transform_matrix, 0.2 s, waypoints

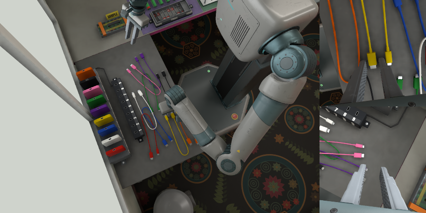R 458 -276 168, 32 11 -94, 33 -95 0, 30. L 412 109 16, 0 0 -100, 100 -5 0, 26. Base. Camera 609 388 1226, -12 -27 -96, -91 42 0
right matrix: 0.889 0.326 0.322 0.458 0.308 -0.945 0.107 -0.276 0.340 0.004 -0.941 0.168; gripper: 0.030
left matrix: 0.046 0.999 0.003 0.412 0.999 -0.046 0.000 0.109 0.000 0.003 -1.000 0.016; gripper: 0.026
base: 0.000 0.000 0.000

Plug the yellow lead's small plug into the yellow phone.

right matrix: 0.889 0.326 0.322 0.458 0.308 -0.945 0.107 -0.276 0.340 0.005 -0.941 0.168
left matrix: 0.046 0.999 0.005 0.412 0.999 -0.046 0.000 0.109 0.000 0.005 -1.000 0.012
